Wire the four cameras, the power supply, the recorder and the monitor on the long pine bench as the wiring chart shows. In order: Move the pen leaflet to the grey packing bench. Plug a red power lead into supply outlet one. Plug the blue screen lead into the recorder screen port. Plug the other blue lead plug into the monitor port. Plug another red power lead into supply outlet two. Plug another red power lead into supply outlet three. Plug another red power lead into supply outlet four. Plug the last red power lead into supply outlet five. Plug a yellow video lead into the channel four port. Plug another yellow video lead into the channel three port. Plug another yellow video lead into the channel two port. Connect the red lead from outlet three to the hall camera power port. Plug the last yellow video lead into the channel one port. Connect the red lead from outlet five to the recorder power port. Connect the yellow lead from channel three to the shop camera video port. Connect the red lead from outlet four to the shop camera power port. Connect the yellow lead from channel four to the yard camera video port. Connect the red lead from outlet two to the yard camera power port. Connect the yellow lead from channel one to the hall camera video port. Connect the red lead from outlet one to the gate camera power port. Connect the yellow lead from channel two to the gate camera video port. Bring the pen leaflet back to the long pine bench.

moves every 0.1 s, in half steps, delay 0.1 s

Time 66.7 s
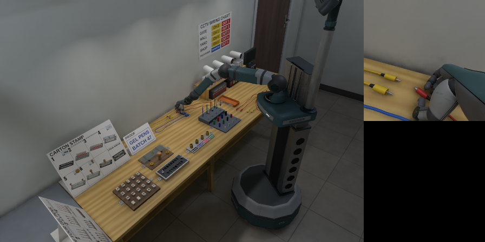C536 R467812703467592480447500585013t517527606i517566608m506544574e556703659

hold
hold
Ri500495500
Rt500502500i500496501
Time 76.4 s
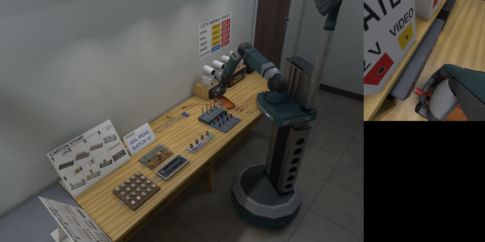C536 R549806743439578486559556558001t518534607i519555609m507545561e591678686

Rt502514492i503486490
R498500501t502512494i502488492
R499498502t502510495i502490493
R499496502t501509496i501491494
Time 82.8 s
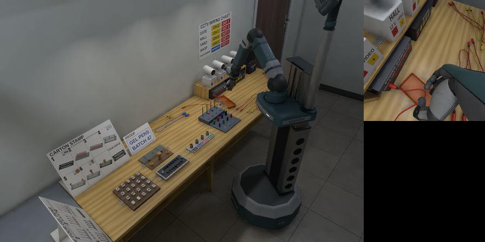C536 R567782732438578491563556553011t517528606i517566608m506543575e602652675

Rt501494509i498509511
Rt501482517i497524517
Rt499469516i498532513
Rt498469508i500526505
Rt499477501
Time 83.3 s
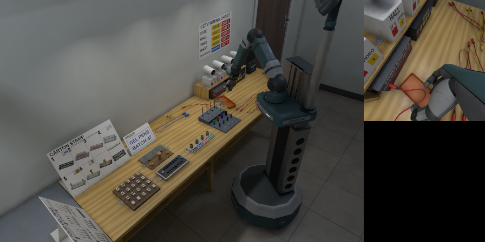C536 R567782732438578491563556553049t517505624i514595625m506543575e602652675

Rt499488499i501507499
Rt499494499
hold
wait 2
R497486489502496499500t500512502i500483502
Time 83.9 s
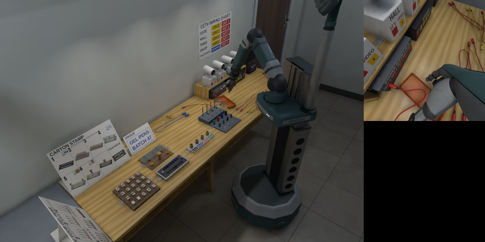C536 R567782732438578491563556553072t516488623i516605624m506543575e602652675

R489470472502492499500
R478454448504484499500t500515501i500486501
R470442428506476498500t499510500i499490500
R464442415506470498500t499509499i499490499
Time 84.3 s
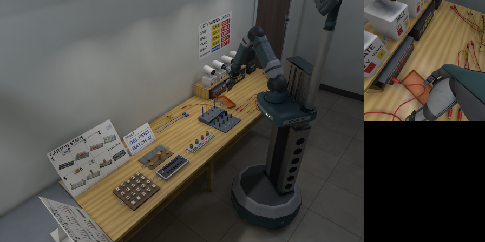C536 R565776726439578489560555558051t516500625i516589626m506543575e603646669

R462448407506468498500t500510500i500490500
R458456402506466498500t500511500i500489500
R456462401508464500500t500511500i500489500
R455468399508462500500t500509500i500494500
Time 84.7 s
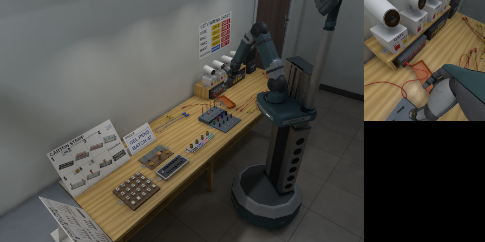C536 R558765706444580479545551574033t515512625i515577626m506543575e603635654

R455472399506460498500t500509500i500495500
R455476397506460498500t500501499i500494499m500500499
R453480397508458500500t501511497i502484496m500500497
R453484397509458502500t500503499i500496499m500501500
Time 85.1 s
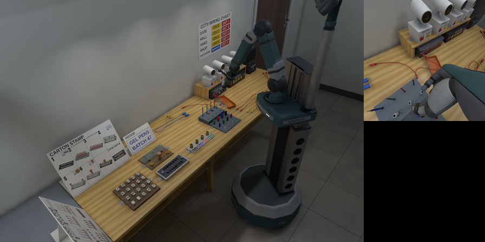C536 R550759685452582469522546586019t515522625i515569626m506543574e605629641

R454488395506458500500t501512498i501491498m500500499
R454490395506456500500t500498501i499505502m500500502
R454490395509456502500i499507501
R454494395507456502500i499509502
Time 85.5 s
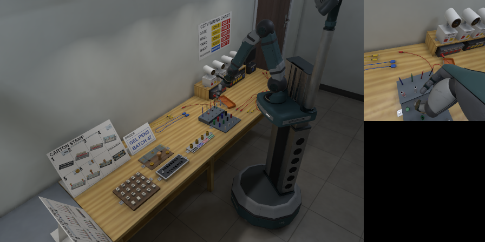C536 R541756661465584459489539591009t516529623i516562624m506543573e605626630

R454494395507456502500
R454496395507454504500
R454498395507454504500
R456500394507456504500
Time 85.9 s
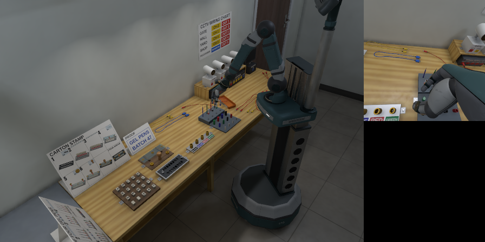C536 R534755643476586456462534586016t515525624i515569626m506543574e604626625

R455502392507456504500
R455502392508456506500
R455504390508458506500
R457506390506458507500
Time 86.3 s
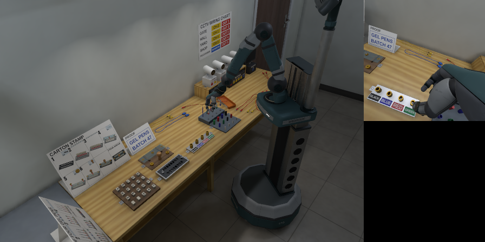C536 R526755622488589456435527571016t515525624i515569626m506543574e599627620

R457508390506458507500
R457510390506460507500
R457512390506462507500
R458516387507462508500
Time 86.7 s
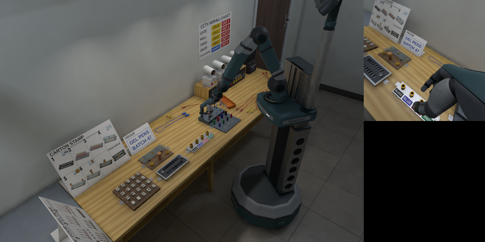C536 R517757600498591459415520549016t515525624i515569626m506543574e592630613

R458520387507462508500
R459524389507464508500
R457528390505466509500
R457534390505468511500
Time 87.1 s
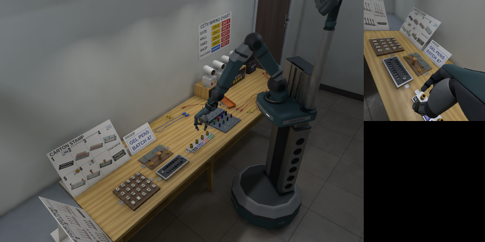C536 R509761577504594465404513524016t515525624i515569626m506543574e583636604

R459540391505468511500
R462548394505470511500
R463554398505472509500
R467556412505478509500
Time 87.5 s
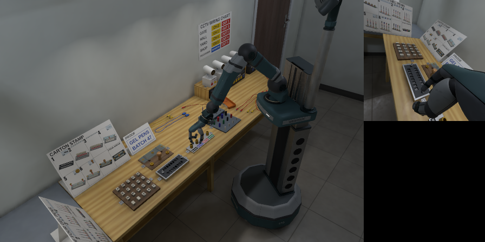C536 R500769555505595471400506501016t515525624i515569626m506543574e573646593

R472554427502482508500
R481542449502488506500
R489530470501492504500
R496514487
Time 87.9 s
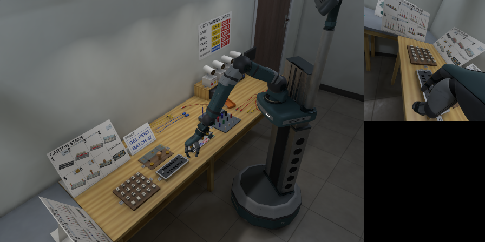C536 R494780539505597474401501487016t515525624i515569626m506543574e566658584

R499504496
hold
hold
B500500498
B500500491
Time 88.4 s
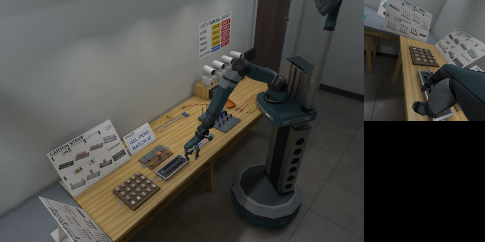C536 R494782538504597474401500486016t515525624i515569626m506543574e565660582

B500500481
R499500503 B500500470
B500500461
B500500452
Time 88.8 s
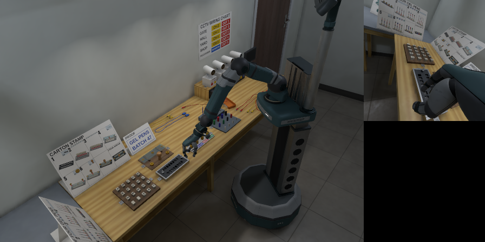C536 R490782546503597474400500491016t515525624i515569626m506543574e564660587

R498500501 B500500444
B500500438
B500500432
R501500502 B500500427
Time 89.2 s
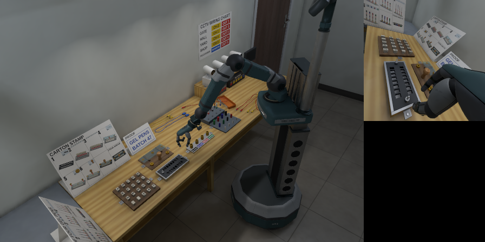C536 R480782572498597474400500507016t515525624i515569626m506543574e559661600

B500500423
B500500421
B500500419
B500500420
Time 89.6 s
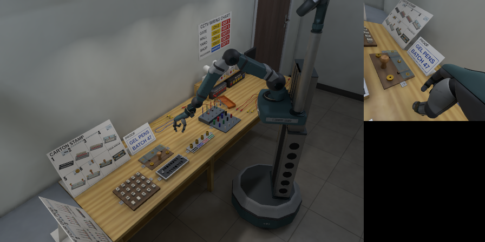C536 R473782616492597476406500533016t515525624i515569626m506543574e557661625

B500500421
B500500424
B500500428
B500500433
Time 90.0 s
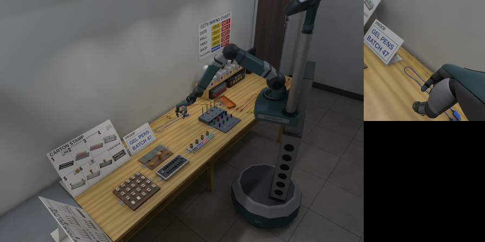C536 R477782656486597478416500554016t515525624i515569626m506543574e561661645

B500500440
B500500447
R500500500 B500500455
B500500464
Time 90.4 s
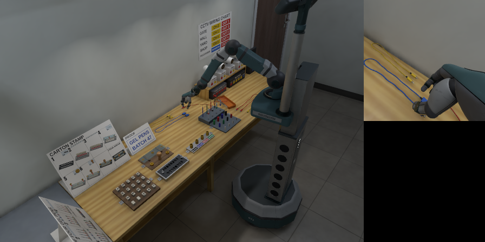C536 R485782682483597481426500567016t515525624i515569626m506543574e565661656

R501500498 B500500474
B500500484
R499500497
hold
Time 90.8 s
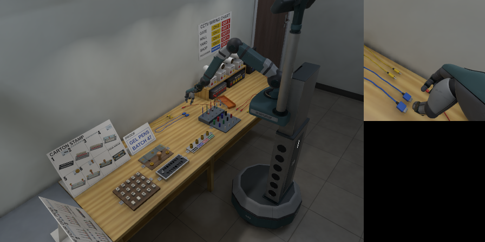C536 R491782695481597482431500573016t515525624i515569626m506543574e569660662

hold
hold
hold
R503508503
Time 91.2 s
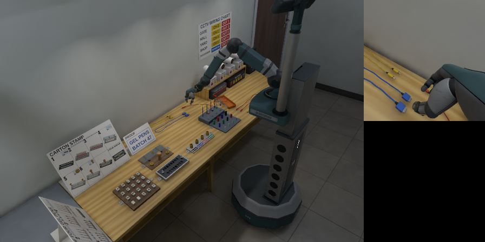C536 R491782695481597482431500573016t515525624i515569626m506543574e569661662

R506518508500502500500
R510528516500504500500
R513534519500504500500
R510528514
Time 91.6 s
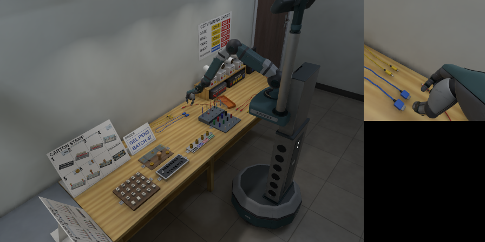C536 R493788698481597482433501574016t515525624i515569626m506543574e567664665

R506518508500502500500
R504508506
hold
hold
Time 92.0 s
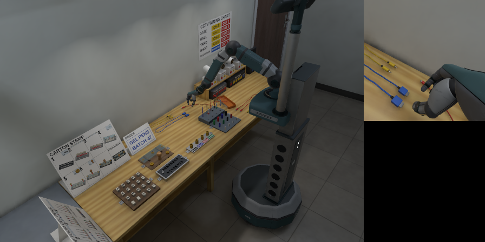C536 R494790699481597482434501575016t515525624i515569626m506543574e567666666

hold
R493510489499500502500
R484524478496502505500
R474548464494502506500
R470566456494500506500
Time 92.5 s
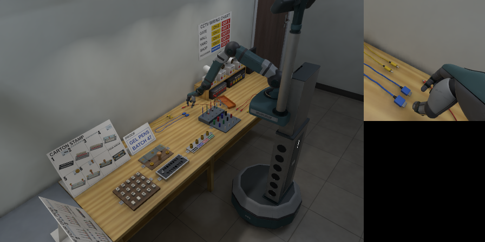C536 R492793697479596481434500575016t515525624i515569626m506543574e565668665

R479562468496500505500
R489548484
R497530495499500502500
R501518498
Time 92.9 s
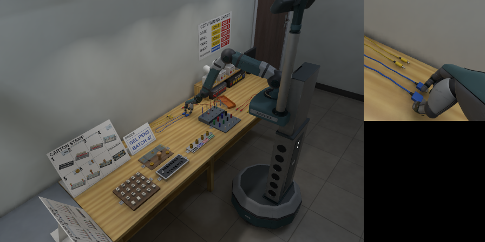C536 R487805690476595478434501575016t515525624i515569626m506543574e559679664

R501508498
R500504500
R500502500
hold
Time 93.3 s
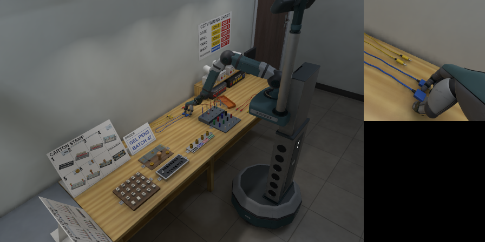C536 R487808690476595478434501575016t515525624i515569626m506543574e559681664

R500500500
hold
Rt500504501i500494500
hold
Rt500504500i500494499
Rt500505500i501493500
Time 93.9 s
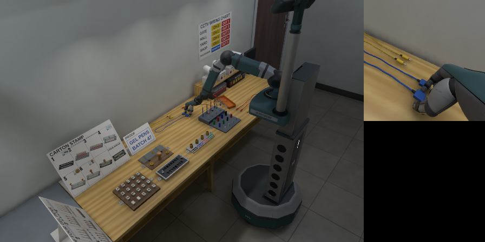C536 R487808690476595478434501575011t516528625i515564626m506543574e559681664

Rt499505500
Rt500501500i500499500
Rt500504498i500496498m500500499
Rt501508497i501492497m500500497
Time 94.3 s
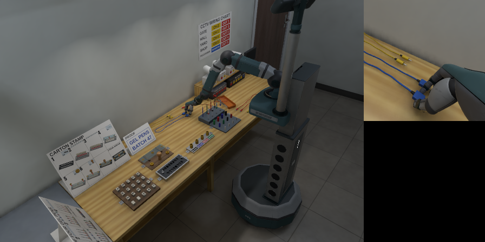C536 R487808690476595478434501575008t515529625i516562626m506543574e559681664

Rt501511497i501490497
Rm500500497
Ri502490497m500500497
Rm500500497
